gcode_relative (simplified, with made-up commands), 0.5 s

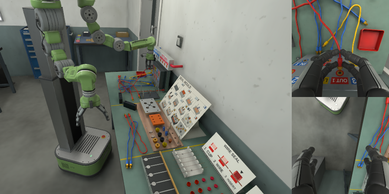R 406 -420 187, 0 0 -100, 82 57 0, 126, tips 18 -74 147, 18 74 147, -18 74 147, -18 -74 147. L 499 493 144, -3 -2 -100, -48 88 0, 0, tips 18 6 147, 18 -10 148, -18 -12 146, -18 11 146. Base. Camera 801 -1021 756, -17 83 -52, 97 24 6

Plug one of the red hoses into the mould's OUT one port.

T1 G91 G1 X-0.4 Y-0.5 Z-0.1
T2 G91 G1 X18.2 Y10.5 Z-1.0 A-0.1 B0.0 C-0.1 S0.2
